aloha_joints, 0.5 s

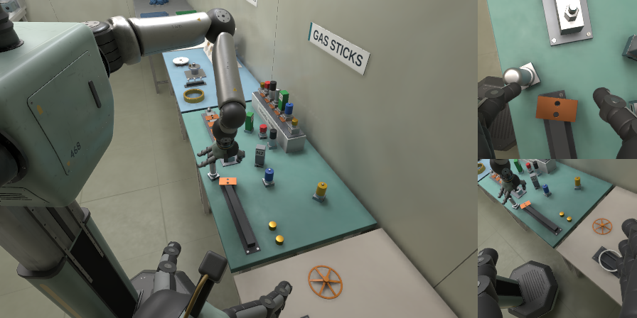R joints -15 80 43 126 -69 39 166, 422 -275 462, 25 77 -58, 91 -39 -13, 126, tips 0 -75 145, 23 74 147, 0 74 147, -23 74 147. L joints 94 39 -131 119 -79 -18 -4, 372 339 108, -4 42 -91, 100 10 -1, 77, tips 0 48 145, 23 -100 132, 0 -47 147, -23 -99 132. Torso joints 895. Base. Camera 450 -425 798, -3 75 -67, 100 4 0
[1.633, 0.683, -2.290, 2.073, -1.381, -0.315, -0.062, 0.61, 0.000, 0.048, 0.145, 0.023, -0.100, 0.132, 0.000, -0.047, 0.147, -0.023, -0.099, 0.132, -0.266, 1.388, 0.749, 2.191, -1.205, 0.676, 2.902, 1.00, 0.000, -0.075, 0.145, 0.023, 0.074, 0.147, 0.000, 0.074, 0.147, -0.023, 0.074, 0.147, 0.895, 0.000, 0.000, 0.000]

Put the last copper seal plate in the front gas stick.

[1.522, 0.545, -2.276, 1.968, -1.344, -0.350, -0.041, 0.62, 0.000, 0.049, 0.145, 0.023, -0.103, 0.129, 0.000, -0.047, 0.147, -0.023, -0.103, 0.129, -0.267, 1.384, 0.750, 2.192, -1.207, 0.675, 2.900, 1.00, 0.000, -0.075, 0.145, 0.023, 0.074, 0.147, 0.000, 0.074, 0.147, -0.023, 0.074, 0.147, 0.896, 0.000, 0.000, 0.000]
